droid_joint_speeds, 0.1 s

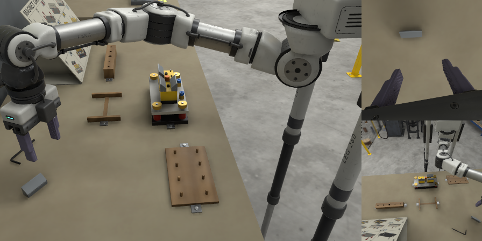R joints 23 100 -86 70 -82 97 -105, 841 140 139, -1 0 -100, -44 -90 0, 68. Torso joints 620. Base. Camera 611 727 608, -9 -81 -58, -99 10 2

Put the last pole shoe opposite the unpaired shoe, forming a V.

[-0.25, -0.14, -0.13, -0.63, -0.12, -0.13, -0.11, 0.39, 0.000, 0.000, 0.000, 0.00]
